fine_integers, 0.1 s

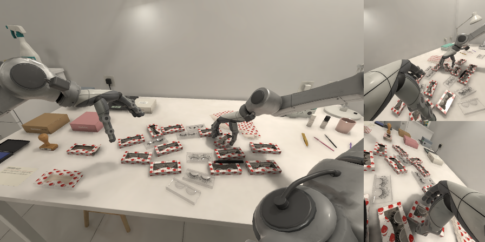R 424 -534 782, -1 10 -99, 99 11 0, 65, tips 12 11 134, 25 91 135, 6 92 135, -11 92 131. L 530 -175 947, -35 -32 -88, -46 88 -14, 104, tips 9 10 133, 25 -113 135, 6 -113 135, -11 -113 131. Camera 124 -60 1190, 67 -54 -51, -63 -78 0
42363,-53362,78205,-20449,-22777,-1081,6479,1201,1057,13413,2509,9132,13539,646,9179,13539,-1134,9199,13123,52970,-17496,94733,5918,-26274,3439,10370,877,992,13309,2481,-11260,13480,649,-11258,13531,-1137,-11321,13130

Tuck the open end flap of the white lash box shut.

42342,-53345,82428,-20446,-22764,-1093,6460,1187,1030,13410,2504,9152,13534,648,9227,13500,-1129,9225,13119,52945,-17463,94754,5917,-26275,3445,10370,877,992,13309,2492,-11245,13485,649,-11257,13531,-1139,-11321,13130
